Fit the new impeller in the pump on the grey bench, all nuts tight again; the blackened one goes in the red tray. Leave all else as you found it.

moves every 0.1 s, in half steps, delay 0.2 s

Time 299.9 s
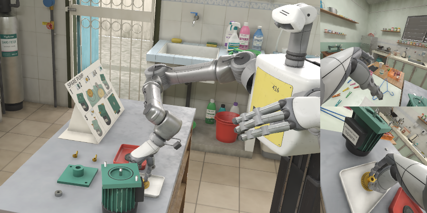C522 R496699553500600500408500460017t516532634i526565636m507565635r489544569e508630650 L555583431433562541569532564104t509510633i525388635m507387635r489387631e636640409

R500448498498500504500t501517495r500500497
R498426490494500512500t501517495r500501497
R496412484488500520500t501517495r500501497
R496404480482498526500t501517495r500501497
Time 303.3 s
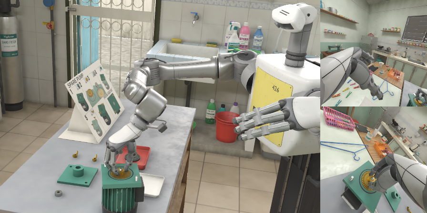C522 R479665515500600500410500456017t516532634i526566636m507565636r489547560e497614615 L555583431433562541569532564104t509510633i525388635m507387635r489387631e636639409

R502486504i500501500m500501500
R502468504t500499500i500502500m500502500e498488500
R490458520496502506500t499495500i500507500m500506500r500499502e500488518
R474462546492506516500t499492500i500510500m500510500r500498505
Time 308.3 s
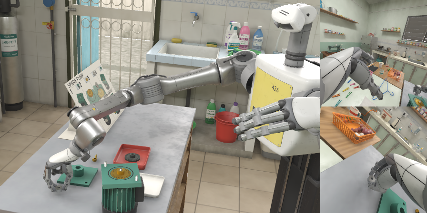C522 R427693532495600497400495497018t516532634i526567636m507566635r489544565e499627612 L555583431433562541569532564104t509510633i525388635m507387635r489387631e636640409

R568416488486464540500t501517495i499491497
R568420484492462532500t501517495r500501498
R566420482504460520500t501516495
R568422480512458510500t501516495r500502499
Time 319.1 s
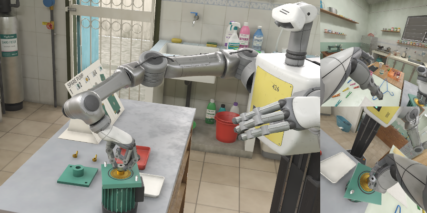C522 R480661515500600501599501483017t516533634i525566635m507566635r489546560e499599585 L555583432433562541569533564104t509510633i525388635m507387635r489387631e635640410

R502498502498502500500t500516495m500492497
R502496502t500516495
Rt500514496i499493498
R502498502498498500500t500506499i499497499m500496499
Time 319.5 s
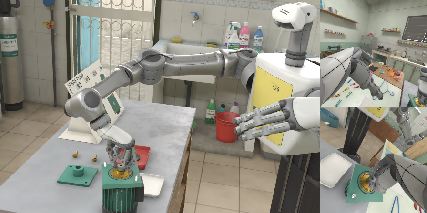C522 R480661515500600500598500479017t516533634i526566635m507566635r489546560e499599587 L555583431433562541569532564104t509510633i525388635m507387635r489387631e635640410

R502498502500492500500t500499500i499500500m499500500
R502498504500462500500i500501500
R500500504500424500500m500501500
R502500502500402502500t500499500i500501500
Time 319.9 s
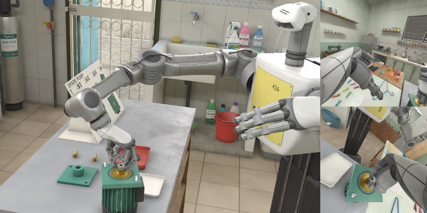C522 R480661515500600500600500490020t515531634i526568636m506567636r489546560e500600583 L555583432433562540569533564104t509510633i525388635m507387635r489387631e635640410

R504498502502396502500t500498500i500501500m501502499
R502496504502394502500t500497500i500502499m500503499
R502496504502394502500t500499500
R502496506502394502500
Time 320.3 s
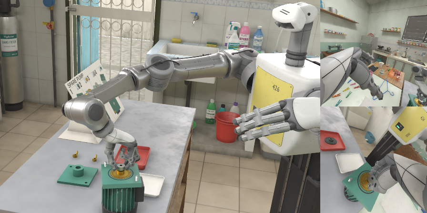C522 R479661515500600499581500559024t515529634i526570636m507570635r489546560e507598566 L555583431433562541569532564104t509510633i525388635m507387635r489387631e635639410

R502498506502394502500
R502498504502392502500i500501500m500501500r500498505
R502496504502392502500r500497507
R504496504502394500500r500498508e506432516
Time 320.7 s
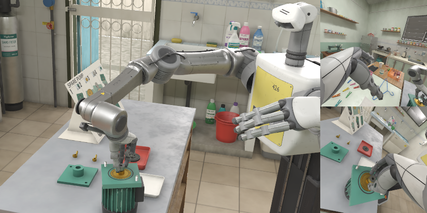C522 R479661515500600499516501599026t515529634i526571635m507571635r489545561e509587563 L555583431433562541569532564104t509510633i525388635m507387635r489387631e635639410

R502496504500396500500r500500506
R502496504500396500500r500500504
R502496502500396500500
R502496502500396500500
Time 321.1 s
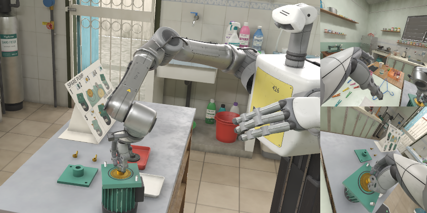C522 R479661515500600500442500582026t515529634i526572635m507572635r489544570e509572570 L555583431433562541569532564104t509510633i525388635m507387635r489387631e635639409

R502496502498396500500
R502496504498396500500
R502498504498396500500e486476580
R502498504498396500500
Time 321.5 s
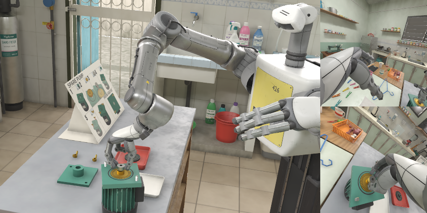C522 R479661515500600501402500518026t515529634i526572635m507572635r489543571e507563584 L555583431433562541569532564104t509510633i525388635m507387635r489387631e635640409

R502498504498398500500
R502498504498402498500
R500500504498410498500e484522574
R498498504496426498500e488522554
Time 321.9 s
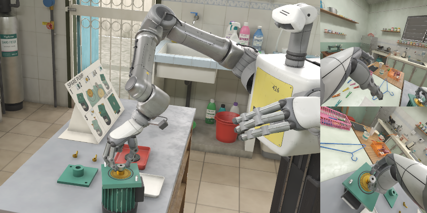C522 R480661515500600502416501446026t515529634i526572635m507572635r489543571e503562602 L555583431433562541569533564104t509510633i525388635m507387635r489387631e635640409

R498496502496458498500
R498498502
hold
hold
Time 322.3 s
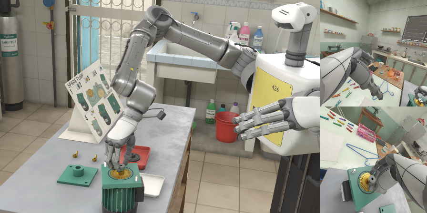C522 R480661515500600501440501420026t515529634i526572635m507572635r489543571e502565609 L555583431433562541569532564104t509510633i525388635m507387635r489387631e635640409

R500498502498504500500t500502500i499499500m500498500
R500498504498506500500t501504500i499497500m500496500
R502498504500508500500t501504500m500496500
R502498502500510500500t500499500i500497500m500496500
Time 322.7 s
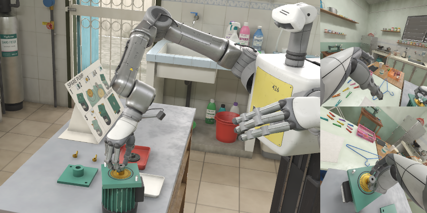C522 R479661515500600500438500422023t515531634i525571635m507570635r489543571e502565609 L555583431433562541569532564104t509510633i525388635m507387635r489387631e635640409

R502498502500512500500i500497500m500496500
R502500502500522500500i500497500m500501500
R502500504500556500500i500496500m500501500e506492456
R502498502500592500500t501507499i500499500m500497499
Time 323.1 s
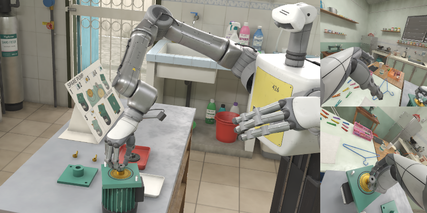C522 R479661515500600500430500428022t515530634i525568635m507567635r489543571e503563607 L555583431433562541569532564104t509510633i525388635m507387635r489387631e635640409

R502498500502612502500t501513497i499496498m500493498r500500497
R502498502502614502500t502518495i499493497m500491497
R502498502502614502500t501516495r500500497e520514394
R500498502502616502500t501516495i499493498m499491497r500500497
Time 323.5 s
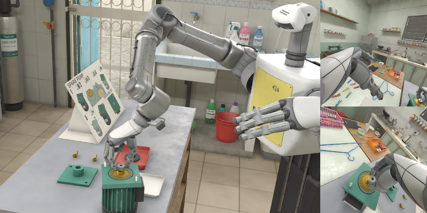C522 R480661515501600499400501493018t516533634i526566635m507566635r489543569e505562590 L555583431433562540569532564104t509510633i525388635m507387635r489387631e635640409

R500496502502616502500t501516495r500500497
R500498502502614500500t501516495r500500497
R500498502502614500500t501517495r500501497
R502498502500614500500t501517495r500501497
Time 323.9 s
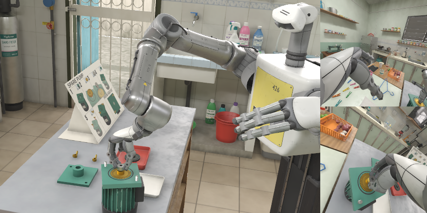C522 R479661515500600500428500569017t516532634i526566635m506565635r489543565e509569573 L555583431433562540569532564104t509510633i525388635m507387635r489387631e635639409

R502498502500614500500t501517495r500501497
R500498502500614500500t501516495r500501498
R500498502500616500500t501516495m500492496r500501499
R502498502500614500500t501516495r500502499
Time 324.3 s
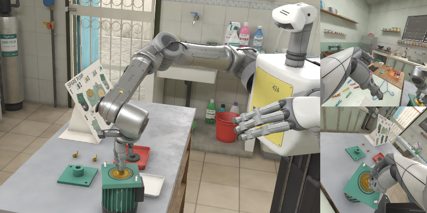C522 R480661515500600500503500600017t516533634i526566635m506566636r489545561e509583564 L555583431433562540569532564104t509510633i525388635m507387635r489387631e635639409

R502498502498614500500t500515496m500491496
R500498504498614500500t500515496
R500498504498614500500t500514496
R500498504498614500500t500515496
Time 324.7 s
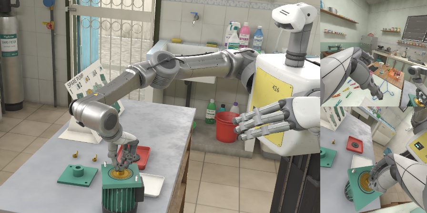C522 R480661515499600500575500566017t516534634i526567635m506566635r489547560e508597564 L555583431433562541569532564104t509510633i525388635m507387635r489387631e635639409

R502498504498614500500t500514496e462508596
R502498504498608498500t500515496
R502496504496570498500t500515495
R502496504496528498500t500515495
